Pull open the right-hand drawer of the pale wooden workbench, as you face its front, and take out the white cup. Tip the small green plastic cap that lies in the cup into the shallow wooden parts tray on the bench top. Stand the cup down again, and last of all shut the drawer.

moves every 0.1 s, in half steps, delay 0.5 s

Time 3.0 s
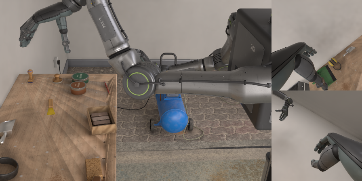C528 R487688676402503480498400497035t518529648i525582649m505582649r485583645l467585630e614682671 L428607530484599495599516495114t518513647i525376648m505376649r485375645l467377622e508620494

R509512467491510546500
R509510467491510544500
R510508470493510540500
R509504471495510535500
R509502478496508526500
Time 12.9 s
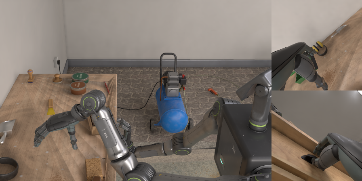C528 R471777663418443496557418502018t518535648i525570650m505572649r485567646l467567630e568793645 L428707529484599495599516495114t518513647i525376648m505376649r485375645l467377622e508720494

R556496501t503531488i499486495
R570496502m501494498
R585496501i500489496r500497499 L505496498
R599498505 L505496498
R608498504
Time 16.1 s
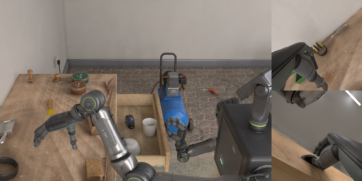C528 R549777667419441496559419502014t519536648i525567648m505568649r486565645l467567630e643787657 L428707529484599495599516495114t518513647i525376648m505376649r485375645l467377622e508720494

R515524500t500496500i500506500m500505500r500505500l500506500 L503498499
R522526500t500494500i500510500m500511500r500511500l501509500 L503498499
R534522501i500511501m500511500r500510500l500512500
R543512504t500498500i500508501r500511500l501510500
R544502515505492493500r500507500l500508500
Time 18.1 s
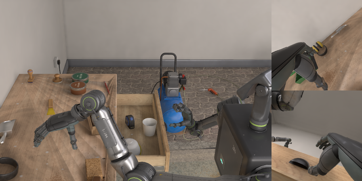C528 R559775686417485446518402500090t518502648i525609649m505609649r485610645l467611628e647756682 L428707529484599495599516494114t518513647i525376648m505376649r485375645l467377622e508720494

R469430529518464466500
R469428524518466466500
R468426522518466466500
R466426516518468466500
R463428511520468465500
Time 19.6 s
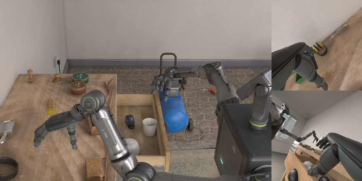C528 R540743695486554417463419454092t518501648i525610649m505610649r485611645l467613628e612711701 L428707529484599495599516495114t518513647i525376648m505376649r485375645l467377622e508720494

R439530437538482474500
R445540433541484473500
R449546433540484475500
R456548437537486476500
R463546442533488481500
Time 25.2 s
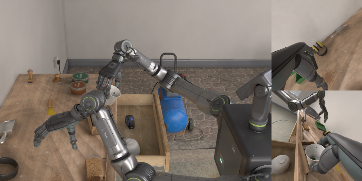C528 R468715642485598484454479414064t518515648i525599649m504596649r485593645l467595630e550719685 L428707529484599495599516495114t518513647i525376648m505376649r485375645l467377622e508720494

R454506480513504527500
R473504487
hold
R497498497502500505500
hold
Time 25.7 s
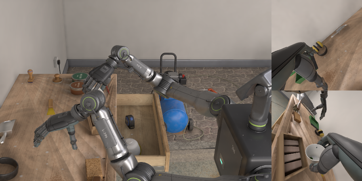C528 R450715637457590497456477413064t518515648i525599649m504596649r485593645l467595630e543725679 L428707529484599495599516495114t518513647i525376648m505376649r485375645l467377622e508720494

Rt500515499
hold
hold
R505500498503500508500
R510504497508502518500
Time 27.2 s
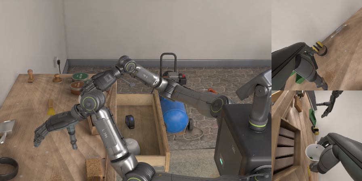C528 R447719635430570513461477411064t518516648i525599649m504596649r485593645l467595630e554731685 L428707529484599495599516495114t518513647i525376648m505376649r485375645l467377622e508720494

R520522488521502539500
R520516488519502538500
R520514488519502533500
R517512490517502533500
R516510491516502530500
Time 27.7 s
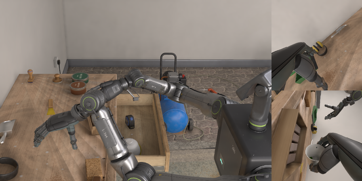C528 R450724634414545523466481408064t518516648i525599649m504596649r485593645l467595630e566739688 L428707529484599495599516495114t518513647i525376648m505376649r485375645l467377622e508720494

R514508493515500527500
R513506494515500523500
R511504494513500522500
R511502494510500519500
R509500493509500516500
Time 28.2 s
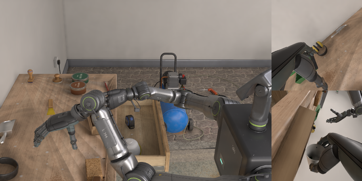C528 R453726633406521528469484406064t518516648i525599649m504596649r485593645l467595630e574749687 L428707529484599495599516494114t518513647i525376648m505376649r485375645l467377622e508720494

R509498495506500511500
hold
hold
hold
hold
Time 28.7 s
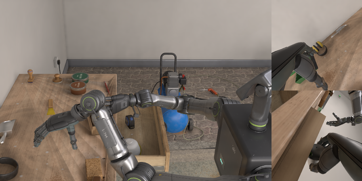C528 R455726632404504529471488405064t518516648i525599649m504596649r485593645l467595630e578756685 L428707529484599495599516495114t518513647i525376648m505376649r485375645l467377622e508720494

hold
hold
hold
hold
hold
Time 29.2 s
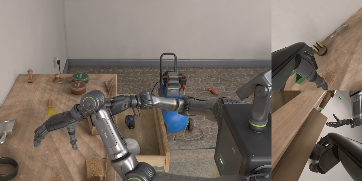C528 R455726632404501529471489405064t518516648i525599649m504596649r485593645l467595630e578757684 L428707529484599495599516495114t518513647i525376648m505376649r485375645l467377622e508720494

hold
Rt502516498i499489500m501497500
hold
hold
hold
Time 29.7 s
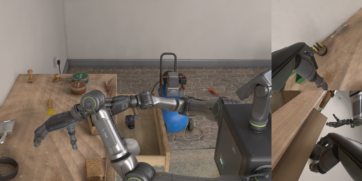C528 R455726632404501529471489405064t518516648i525599649m504596649r485593645l467595630e578757684 L428707529484599495599516495114t518513647i525376648m505376649r485375645l467377622e508720494

R501490503494502493500
R502484507486504486500
R500474511478506479500
R501470513474506473500
R500466515471506469500
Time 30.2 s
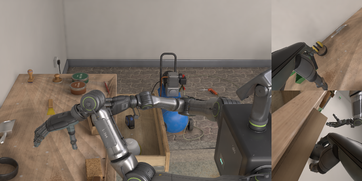C528 R455726632404501529471489405064t518516648i525599649m505596649r485593645l467595630e578757684 L428707529484599495599516495114t518513647i525376648m505376649r485375645l467377622e508720494

R499466519468506466500
R498466521466508465500
R499468525466508465500
R497468529466508465500
R498472533466508465500
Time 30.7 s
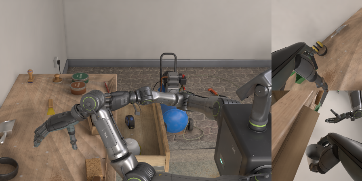C528 R455723634407519531466480408064t519516648i525599649m505596649r485593645l467595630e576747688 L428707529484599495599516495114t518513647i525376648m505376649r485375645l467377622e508720494

R497472535466508465500
R497474535466508465500
R496474537466508465500
R496476537466508465500
R495482539466508465500
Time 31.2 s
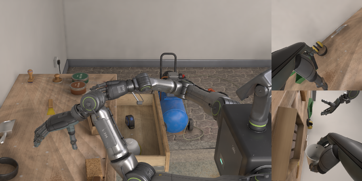C528 R454719639416547528455469416064t519516648i525599649m505596649r485593645l467595630e573731693 L428707529484599495599516495114t518513647i525376648m505376649r485375645l467377622e508720494

R495486539466508465500
R495492539466508465500
R495492541468508466500
R493494540468508466500
R493496540468508466500
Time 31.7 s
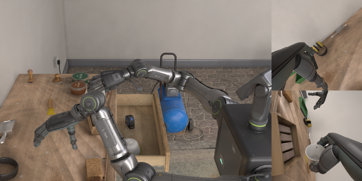C528 R454716646432571518442463427064t519516648i525599649m505596649r485593645l467595630e571721694 L428707529484599495599516495114t518513647i525376648m505376649r485375645l467377622e508720494

R493498540466508465500
R494500543466508465500
R495502545466510465500
R494504547468510466500
R492506546468508466500
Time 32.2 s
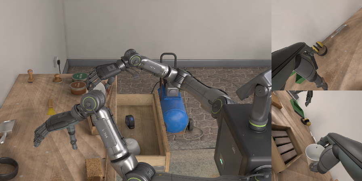C528 R453716654452588502430463439064t519516648i525599649m505596649r485593645l467595630e565718693 L428707529484599495599516495114t518513647i525376648m505376649r485375645l467377622e508720494

R492508546468508466500
R493512545466508465500
R494518543466508465500
R495530539468508466500
R495544535469508469500
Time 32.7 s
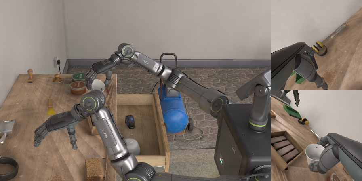C528 R452717663474595483418468452064t519516648i525599649m505596649r485593645l467595630e557718689 L428707529484599495599516495114t518513647i525376648m505376649r485375645l467377622e508720494

R497554529473506470500
R497560523478506474500
R500560515484504481500
R501558509490504487500
R503548503
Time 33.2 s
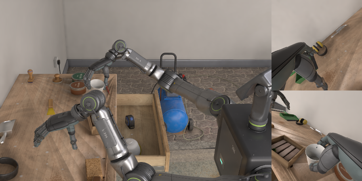C528 R451722671494592461410479462064t519516648i525599649m505596649r485593645l467595630e548718684 L428707529484599495599516495114t518513647i525376648m505376649r485375645l467377622e508720494

R504536501t501511499i499491500m500498500
R503522499500500500500t500504500i500497500m500499500
Rt500499500i500501500m500501500
Rr500501500l500501500
Ri500501500m500501500r500502500l500502500
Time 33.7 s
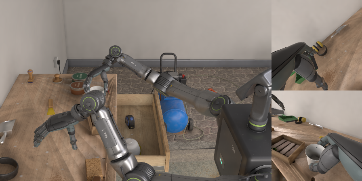C528 R451734674505586450407486467064t519516648i525599649m505596649r485593645l467595630e544721681 L428707529484599495599516495114t518513647i525376648m505376649r485375645l467377622e508720494

Rt500499500i500501500m500501500
Rt500498500i500503500m500503500r500504500l500504500
Rt500493500i500506500m500506500r500508500l500506500
Rt500494500m500505500r500509500l501506500
Rt500497500i500502500
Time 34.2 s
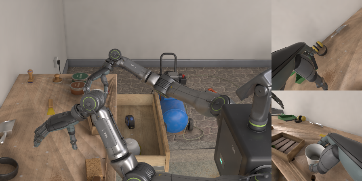C528 R451737674505586450407486467068t519513648i525601649m505598649r485594645l467596630e544723681 L428707529484599495599516495114t518513647i525376648m505376649r485375645l467377622e508720494

Ri500498500
Ri500497500l500501500
Rt499501500i500497500
Rl499502500
hold
hold
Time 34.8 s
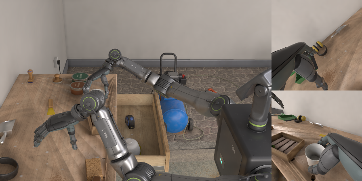C528 R451737674505586450407486467079t518508648i525606649m505603649r485604645l468604630e544723681 L428707529484599495599516495114t518513647i525376648m505376649r485375645l467377622e508720494

R503482503t500496500i500503500m500504500r500504500l500503499
R503466510
R501442520t500497500
R503426529
R516416547498498506500
R535418563496496511500
R565444581494494521500
R591476592492492527500
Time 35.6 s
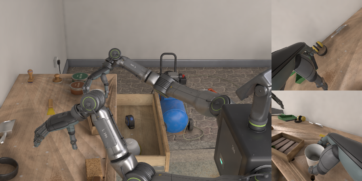C528 R451735675505586450407486467083t518505648i525606649m505607649r485607645l467608629e543720680 L428707529484599495599516495114t518513647i525376648m505376649r485375645l467377622e508720494

R611510595491490529500
R618528594489490528500
R622536589491490529500
R624540583492492527500
R628540579493492528500
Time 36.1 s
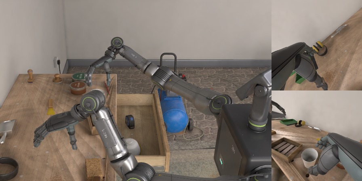C528 R456721686500585448409479465084t518505648i525606649m505607649r485607645l467609629e545709683 L428707529484599495599516494114t518513647i525376648m505376649r485375645l467377622e508720494

R631540576494492526500
R633538572496494526500
R634534568498494527500
R638532565500496528500 L503498497
R641528562500498528500
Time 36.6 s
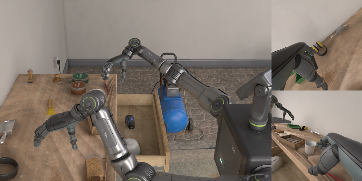C528 R478726705487581442417459462084t517505648i525606649m505607649r485607645l467609629e566712693 L428707529484599495599516495114t518513647i525376648m505376649r485375645l467377622e508720494

R641528558500500526500
R640526553500502526500
R635530545503502525500
R629534538505504526500
R620544528504504527500
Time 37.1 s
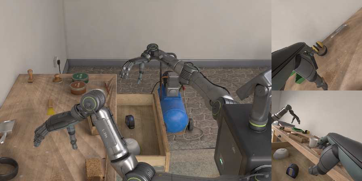C528 R503733720474576440428443460084t517505648i525606649m505607649r485607645l467609629e584713699 L428707529484599495599516494114t518513647i525376648m505376649r485375645l467377622e508720494

R613554519505504530500
R606566510505504530500
R603582500506504533500
R601596490507506537500
R595610477508508540500
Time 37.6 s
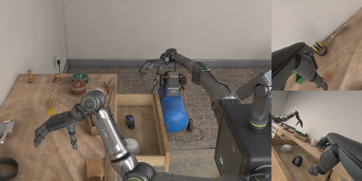C528 R528739731458570442439431460084t517505648i525606649m505607649r485607645l467609629e600714701 L428707529484599495599516494114t518513647i525376648m505376649r485375645l467377622e508720494

R587618464507510542500
R574624450509510542500
R557628437510508540500
R534626425511508539500
R513624419512508535500
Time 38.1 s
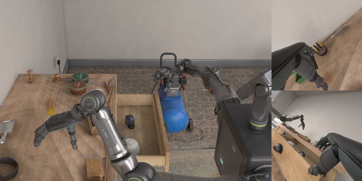C528 R547754733441561447455421459084t517505648i525606649m505607649r485607645l467609629e616723700 L428707529484599495599516494114t518513647i525376648m505376649r485375645l467377622e508720494

R494612416512508530500
R484600421513508527500
R478580431512506520500
R476564446509506514500
R482540463
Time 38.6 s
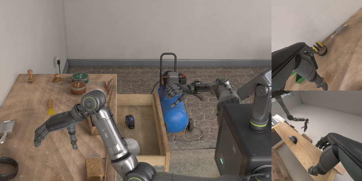C528 R558779723422545455476414456084t518505648i525606649m505607649r485607645l467609629e631740694 L428707529484599495599516495114t518513647i525376648m505376649r485375645l467377622e508720494

R489520479505502504500
hold
hold
hold
hold
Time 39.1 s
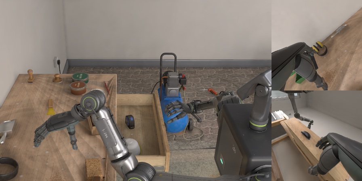C528 R554797710414535463487414450084t518505648i525606649m505607649r485607645l467609629e634752688 L428707529484599495599516495114t518513647i525376648m505376649r485375645l467377622e508720494

R486498497
R469496496
R455496495498502499500
R450496495
R446496496500504500500
R438498495500506500500
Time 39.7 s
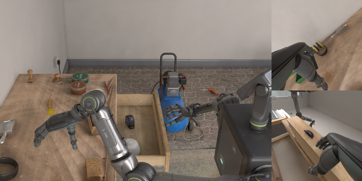C528 R553798708413534464488415449084t518505648i525606649m505607649r485607645l467609629e634753688 L428707529484599495599516495114t518513647i525376648m505376649r485375645l467377622e508720494

R423498493501510498500
R407498489501512498500r497501501
R395496489501514496500
R386496489500516496500r496501501 L501498498
R381496490500518496500r496501502 L502498501
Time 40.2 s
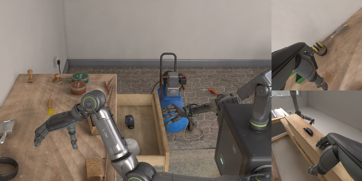C528 R546798708413533464488415449084t518505648i525606649m505607649r488607644l467609629e630755688 L429707529484599495599516494114t518513647i525376648m505376649r485375645l467377622e508720494

R377496490499518497500r495501502
R374494491499520497500
R370494492499520497500r494501501
R370494492500520496500
R370494492500520496500
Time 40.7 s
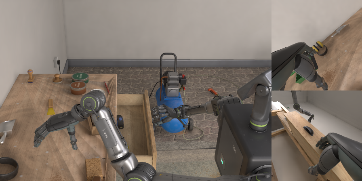C528 R527798707410533471484415450084t518505648i525606649m505607649r488607644l467609629e623758688 L428707529484599495599516495114t518513647i525376648m505376649r485375645l467377622e508720494

R373494491500518496500
R374494491499518497500r496502500
R385494491499518497500
R393494492499516497500
R408494494500514496500r498503500
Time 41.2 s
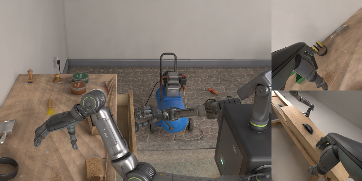C528 R503798705407533482479414453084t518505648i525606649m505607649r485607645l467609629e613763686 L428707529484599495599516495114t518513647i525376648m505376649r485375645l467377622e508720494

R420494494m499500500
R435496496
R449496497499504497500r500504500
R460496499
R468496498r500504500
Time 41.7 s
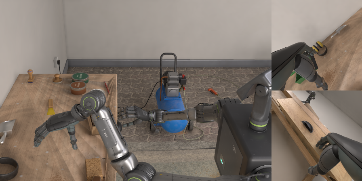C528 R481798704406533492474414455084t518505648i525606649m506606649r483606645l467609629e599768682 L428707529484599495599516495114t518513647i525376648m505376649r485375645l467377622e508720494

R475496499m499502501r500504500
R479496498r500504500
Rr500505500
Rm498504502r500505500
R486498499m497504502r500506500
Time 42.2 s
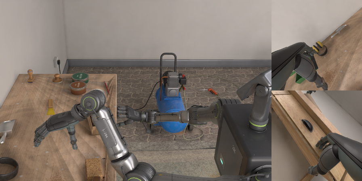C528 R471798704406533495472414456084t518505648i525606649m505606648r484607645l467609629e591770680 L428707529484599495599516495114t518513647i525376648m505376649r485375645l467377622e508720494

Rm497505502 L501500498
R484498498 L500500496
R486496499500502494500m497505502r501507500 L501500498
Rm496506503
hold
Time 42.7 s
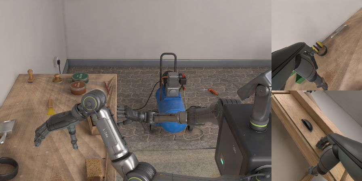C528 R470797704405532495473414456083t518505648i525606649m506605648r485606644l467609629e590770679 L428707529484599495599516494114t518513647i525376648m505376649r485375645l467377622e508720494

Rm496507503
R496496500
R514496501m496508502r500506501
R542492504t500497500i500504500m496513502r500509500l500503499
R569490504t500493500i500507500m497517501r500510500l500506498
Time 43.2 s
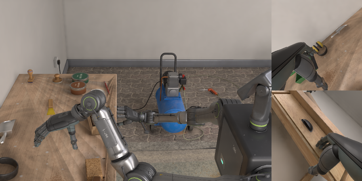C528 R470797704405532495474414456083t518505648i525606649m505604649r485608644l467609629e590770679 L428707529484599495599516495114t518513647i525376648m505376649r485375645l467377622e508720494

R597488504t500490500i500510500m498518499r500506499l500508497 L505494498
R616488505t500489500i500510500m502507498r500504500l500508496 L507494498
R618488506t500490499i500509499m502503498r500504500l500508496
R610488505t501493499i500506499m503500499r500505500l500506497 L503498499
R594490503
R575490500
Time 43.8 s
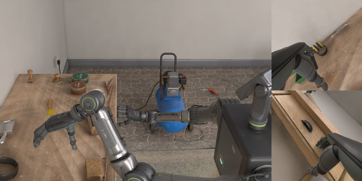C528 R475797704406534496471415457098t517500648i525612650m501619651r485619645l467613627e600768682 L428707529484599495599516495114t518513647i525376648m505376649r485375645l467377622e508720494

R554494500t500499500
R532494500
R515496500
hold
hold
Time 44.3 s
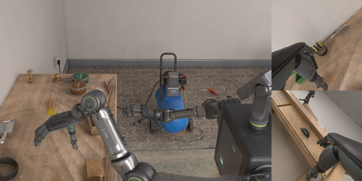C528 R497795706406535496470415457114t518488647i525624648m504625649r485625645l467623622e620760687 L428707529484599495599516494114t518513647i525376648m505376649r485375645l467377622e508720494

L503498497
hold
hold
hold
hold
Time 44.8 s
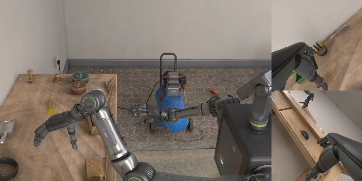C528 R502795706406534496471415457114t518487647i525624649m504625649r485625645l467623622e623758687 L428707529484599495599516494114t518513647i525376648m505376649r485375645l467377622e508720494

hold
hold
hold
hold
hold
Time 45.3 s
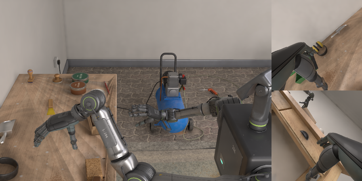C528 R502795706406534496471415457114t518487647i525624649m504625649r485625645l467623622e623758687 L428707529484599495599516494114t518513647i525376648m505376649r485375645l467377622e508720494

hold
hold
hold
hold
hold
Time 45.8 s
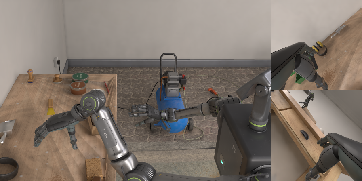C528 R502795706406534496471415457114t518487647i525624649m504625649r485625645l467623622e623758687 L428707529484599495599516494114t518513647i525376648m505376649r485375645l467377622e508720494

done
